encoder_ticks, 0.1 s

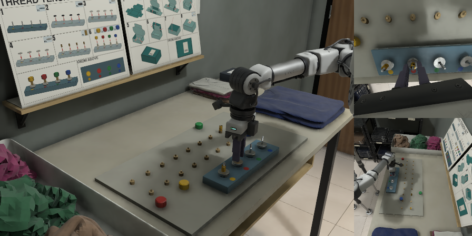R joints 59 89 -97 139 -96 86 -119, 554 60 73, 1 0 -100, 33 -94 0, 21. Torso joints 652. Base. Camera -42 793 597, 70 -59 -40, -64 -77 0
2714,3063,948,3627,955,3027,694,21,652,0,0,2048

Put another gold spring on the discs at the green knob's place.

2718,3069,981,3623,984,3046,964,29,652,0,0,2048
